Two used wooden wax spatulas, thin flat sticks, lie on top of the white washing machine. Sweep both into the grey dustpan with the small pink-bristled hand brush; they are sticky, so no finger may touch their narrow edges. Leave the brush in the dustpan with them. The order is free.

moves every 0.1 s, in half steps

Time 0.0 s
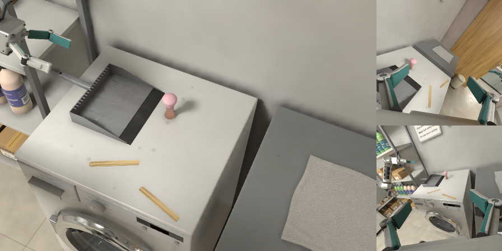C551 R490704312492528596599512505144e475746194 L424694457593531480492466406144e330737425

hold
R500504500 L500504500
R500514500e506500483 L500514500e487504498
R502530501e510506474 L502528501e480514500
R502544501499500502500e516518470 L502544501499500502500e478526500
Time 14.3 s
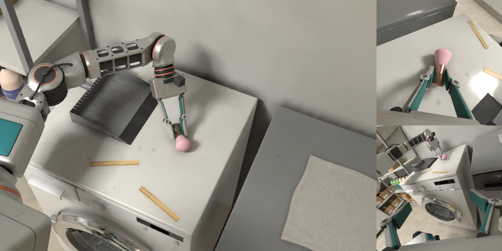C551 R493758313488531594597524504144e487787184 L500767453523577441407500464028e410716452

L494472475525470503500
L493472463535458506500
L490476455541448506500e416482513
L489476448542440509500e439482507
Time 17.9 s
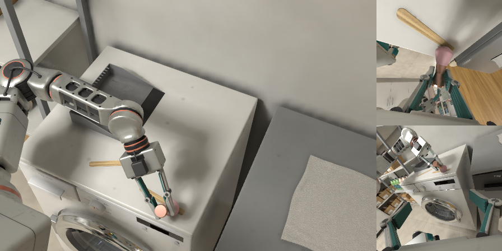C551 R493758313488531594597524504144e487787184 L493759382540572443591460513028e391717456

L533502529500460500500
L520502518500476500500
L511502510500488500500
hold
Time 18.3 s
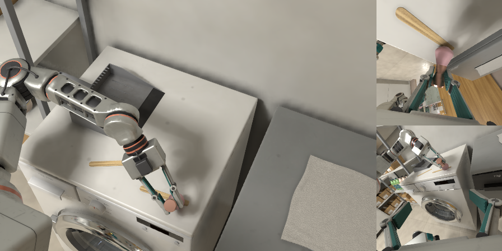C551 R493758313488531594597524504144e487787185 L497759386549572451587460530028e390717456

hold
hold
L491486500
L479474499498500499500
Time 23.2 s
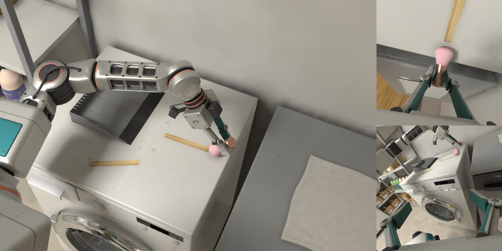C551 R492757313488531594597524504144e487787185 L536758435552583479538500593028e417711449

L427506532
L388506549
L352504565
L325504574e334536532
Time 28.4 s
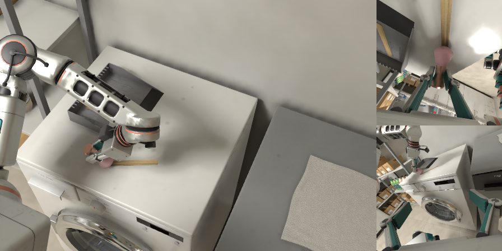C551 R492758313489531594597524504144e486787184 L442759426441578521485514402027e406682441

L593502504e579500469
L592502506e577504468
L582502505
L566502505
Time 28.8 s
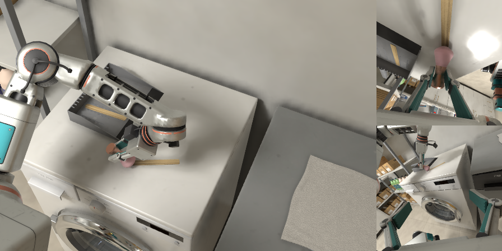C551 R493758313488531594597524504144e487787185 L458759427441578520485514402027e419681436

L541502502
hold
hold
L499500502
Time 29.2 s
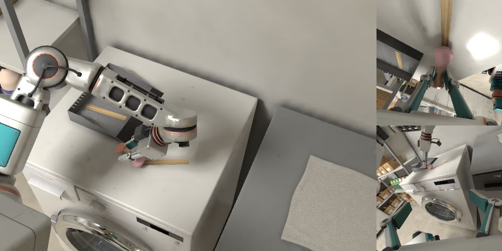C551 R492758313488531594597524504144e487787184 L463759427441578521485514402027e424681433

hold
L499498502500498500500
L501488498499494493500
L504478495495486482500
L514484489493470459500
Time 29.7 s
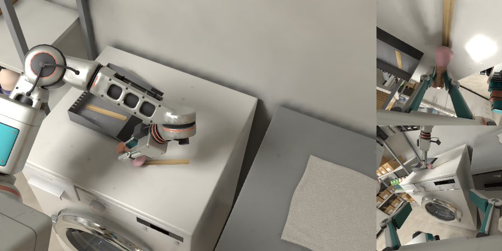C551 R493758313488531594597524504144e487787185 L463758427443580519487514402027e421681435

L520498485492452438500e396564584
L526512483494440424500
L528514482498434420500
L530512479504426427500
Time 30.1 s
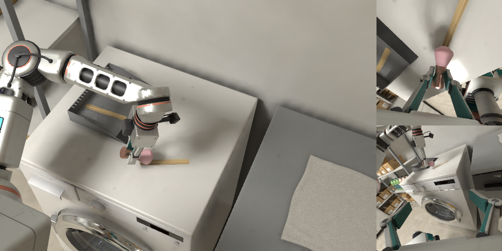C551 R493758313488531594597524504144e486787184 L467758424477597504524509403027e402693448

L533508476505416438500
L534506474499406460500e466546521
L534502474490402480500e498528510
L533496473474404503500e521516501
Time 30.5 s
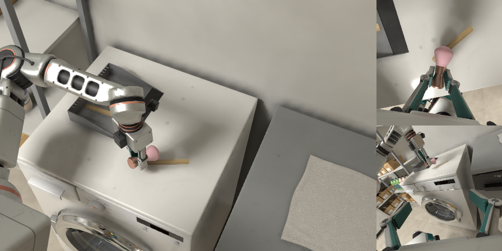C551 R492758314488531594597524504144e487787185 L473759420505600501571497429027e393702453

L529492472460410519500e534512498
L526488473442420530500e532526502
L521486474429430533500
L522484477423438528500
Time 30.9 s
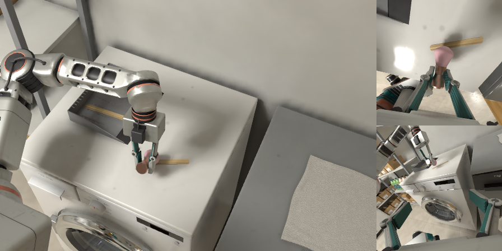C551 R492758313488531594597524504144e487787185 L477758416498597478595495469027e399706453

L518486480424444520500
L516500485441458512500
L511514492462472506500
L505520504481488502500
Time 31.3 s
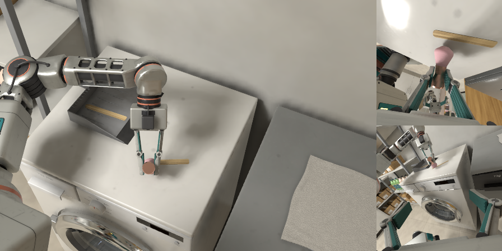C551 R492758313488531594597524504144e487787184 L481757412501578438600500503027e396714455

L500516518
L496510536498504499500
L493506548500514500500
L491506560500534500500
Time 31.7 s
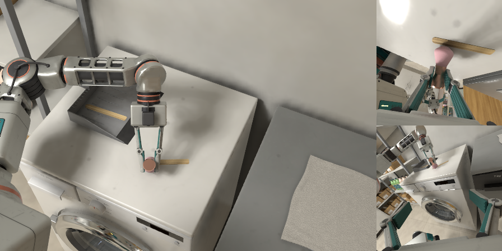C551 R492758313488531594597524504144e487787185 L480758417501576435600500502027e396715456

L488506567502554501500e573478481
L492504569502564501500
L494502568502568501500
L500502562502562501500
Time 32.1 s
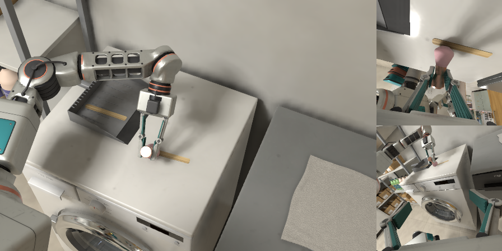C551 R492758313488531594597524504144e487787185 L479759429480576438595500469027e409710452

L503500555502554501500
L505500536503536499500
hold
hold
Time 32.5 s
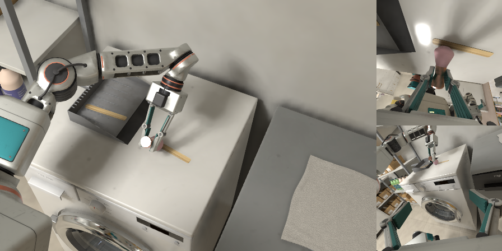C551 R493758313488531594597524504144e487787185 L479759436466576444585500448027e422704445

L499498502
hold
hold
L505488498504494495500
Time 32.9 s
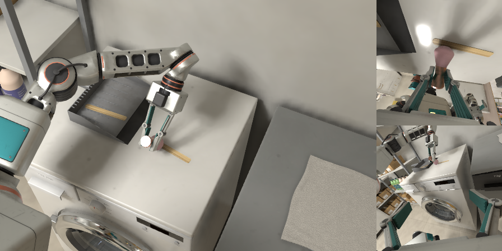C551 R493758313488531594597524504144e487787184 L479759436466576445585500447027e422704445

L511478496510488489500
L519484493522476477500
L528498493531466468500e410524541
L537510491540454462500e397536544
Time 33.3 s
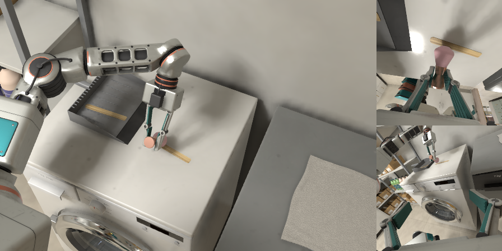C551 R492758313488531594597524504144e487787185 L483757435484587454591495459027e413704449

L545514490549446457500e402538538
L550512488556438456500
L555508486559432459500
L561504483549424466500
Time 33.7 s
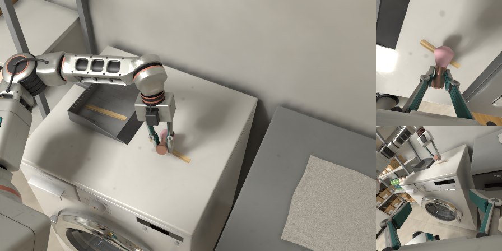C551 R492758313488531594597524504144e487787185 L491759433518597486598481490027e398709454

L571500476530416474500
L577496472506410478500e545496490
L580492471481408480500e548510492
L578490471459414479500e537526497
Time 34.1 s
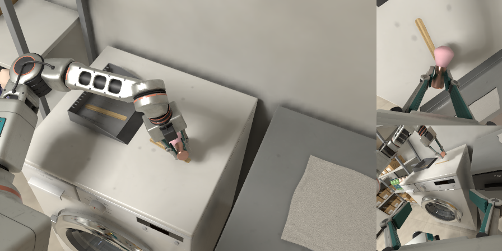C551 R492758313488531594597524504144e487787185 L503759429531595504589470533027e403708453

L573488472442424477500
L566488472432434470500e486538511
L563488474429440464500e462536515
L555490477435448460500e448526515
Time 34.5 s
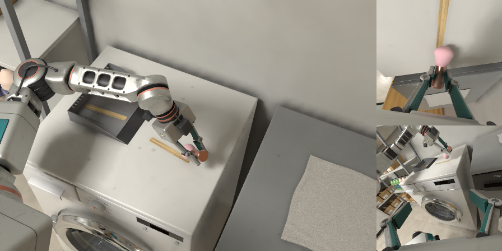C551 R493758313488531594597524504144e487787185 L517757424551585485557480580027e404714454

L543500483447460462500e447520513
L530512488463472471500e460518510
L516520494e475510506
L493520506e473506505
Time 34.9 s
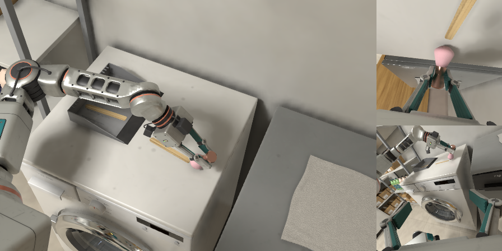C551 R492758313488531594597524504144e487787185 L522758422566572478541489590027e397717456

L465512523
L429504546500500500500
L399504569
L375504587
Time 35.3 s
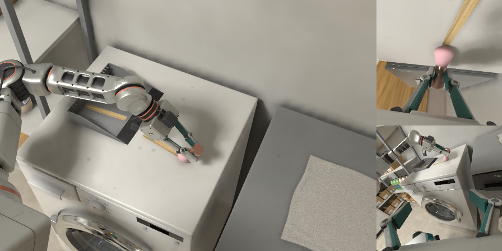C551 R493758313488531594597524504144e487787184 L510759430567571479540489591027e385719457

L354504599
L341504606
L338504609
L342498605
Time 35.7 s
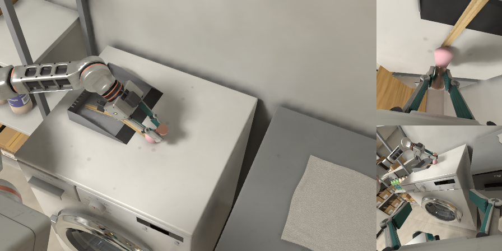C551 R492758313488531594597524504144e487787184 L483759448568571479540489591026e359727454

Re502500501 L351488600e390544461
L380482580
L427484547
L471492519
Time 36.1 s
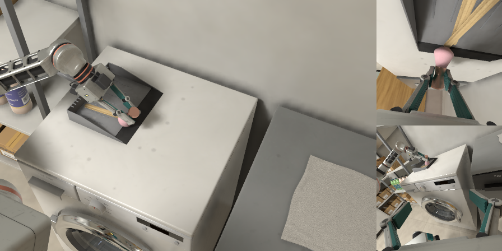C551 R492758313488531594597524504144e487787185 L464756460567571478541490591026e343734448

hold
hold
hold
L500500500
L499500502502500501500
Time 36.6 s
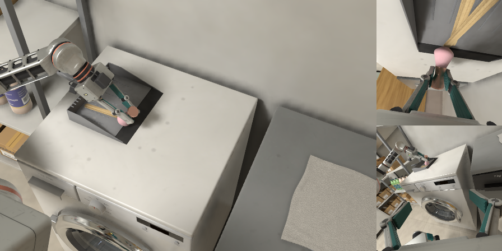C551 R492758314488531594597524504144e487787185 L463756460567571478541490591026e343733448

L497494512506500510500
L495490524517502521500
L493496548534504545500
L491510571549504565500
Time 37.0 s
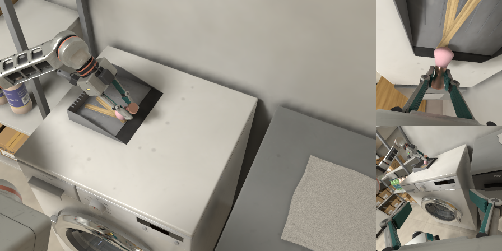C551 R492758313489531594597524504144e487787184 L462756466554583486544485588026e348731450

L489522592557508580500
L486530604556510588500
L484536610544514594500
L484538608533514593500
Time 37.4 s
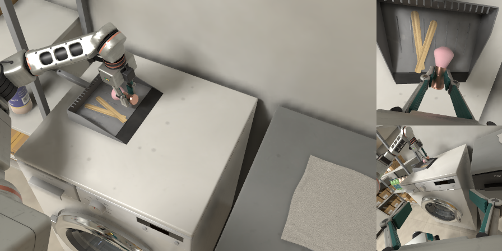C551 R492758313489531594597524504144e487787185 L459761483506599511558488580026e373720456

L488534587522512575500
L490530559515508552500
L492524531
L496518514504502511500e515492496
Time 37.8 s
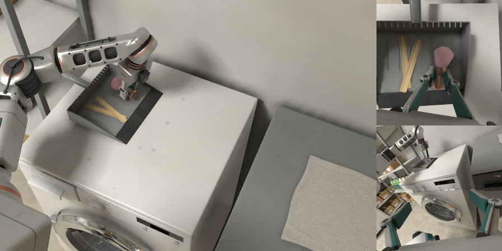C551 R492758313488531594597524504144e487787185 L458766493477596519564500577026e393713456

L498512504e501494498
Le501492498
hold
L500500500
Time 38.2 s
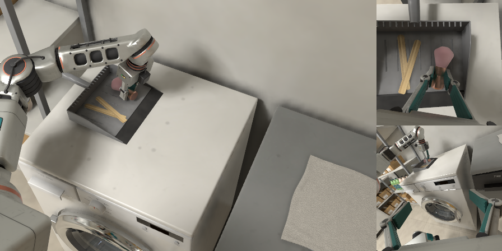C551 R492757313488531594597524504144e487787184 L458767493477595519564500577026e393712455

hold
hold
hold
L500498500500500500526
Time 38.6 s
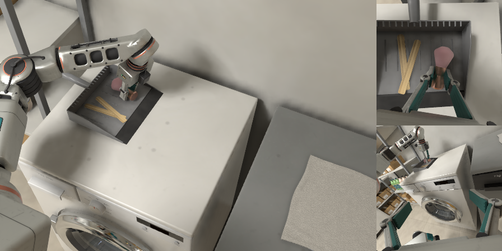C551 R492758313488531594597524504144e487787184 L458768493477595519564501577026e393712455

L500500500
hold
hold
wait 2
L501492498
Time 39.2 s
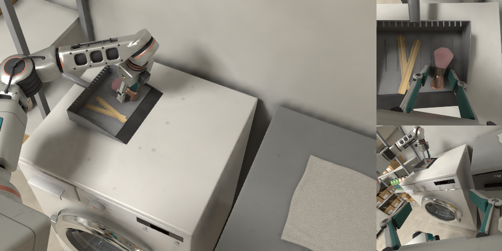C551 R492758313488531594597524504144e487787184 L458768493476595519564501577052e393712455

L504474497
L506452496e504464491
L507436494e510446487
L510426494501500498503
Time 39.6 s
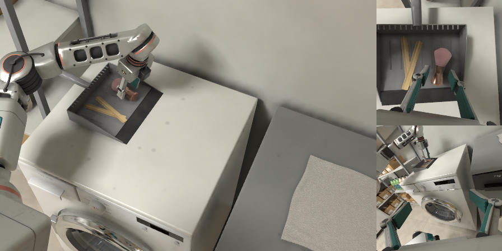C551 R492758313488531594597524504144e487787184 L459761493477595519564501577052e394707454

L511416492502500496500
L513406491504500491514e500444482
L514394489506502483500
L517388488508504475510
